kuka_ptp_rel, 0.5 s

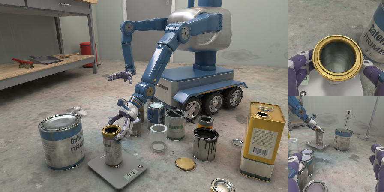R joints 93 10 100 -58 90 74, 542 -101 240, 66 75 -8, 75 -64 15, 126, tips 0 -75 146, 12 74 147, -12 74 147. L joints 88 14 49 -4 12 94, 773 406 159, 74 19 -65, 25 -97 0, 66, tips 0 43 145, 12 -39 146, -12 -40 146. Torso joints 134. Camera 971 1069 566, -43 -84 -33, -89 46 -1

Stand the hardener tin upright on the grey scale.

L: PTP_REL {A1 -1.12, A2 -0.08, A3 -1.21, A4 -0.48, A5 -0.11, A6 0.74}
L: GRIP(51.5)
